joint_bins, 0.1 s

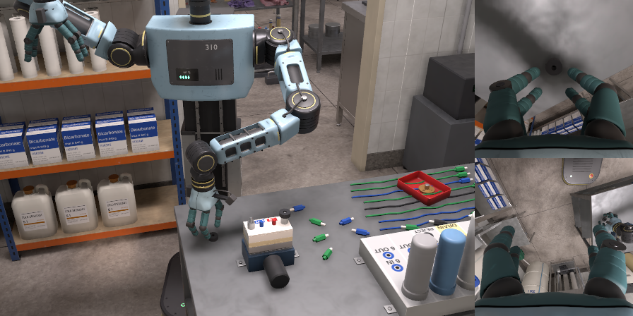R joints 167 58 -130 96 -51 116 123, 363 -331 489, 0 0 -100, 0 100 0, 112, tips 19 -66 131, 19 66 131, -19 66 131, -19 -66 131. L joints 69 17 -89 81 -109 82 42, 473 30 37, 0 1 -100, 92 -39 -1, 40, tips 18 28 131, 19 -28 131, -19 -27 131, -19 27 131. Torso joints 770. Base. Camera 1599 171 908, -86 -4 -50, -3 100 -2

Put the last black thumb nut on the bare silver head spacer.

128 128 128 128 128 128 128 255 128 128 128 128 128 128 128 128 128 128 128 128 127 128 127 127 126 126 128 92 128 128 128 128 128 128 128 128 128 128 128 128 128 128 128 128
